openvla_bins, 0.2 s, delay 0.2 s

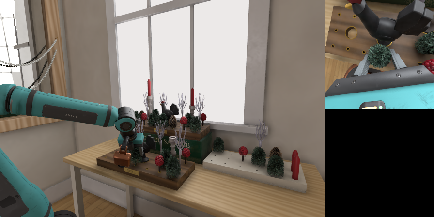R -135 218 864, 9 78 62, 99 -1 -13, 57. Camera 445, -2 -99 -15

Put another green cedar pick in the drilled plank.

128 132 128 128 128 128 121
